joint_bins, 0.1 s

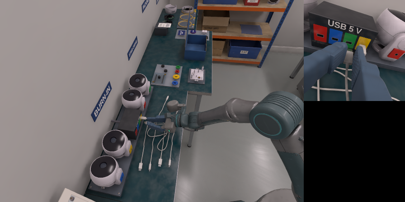R joints 28 39 107 131 45 26, 736 -219 77, 94 11 -32, 12 -99 1, 14. Torso joints 27. Base. Camera 463 276 866, 30 -59 -75, -92 -39 -6

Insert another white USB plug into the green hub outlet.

128 128 128 128 128 128 0 128 128 128 128
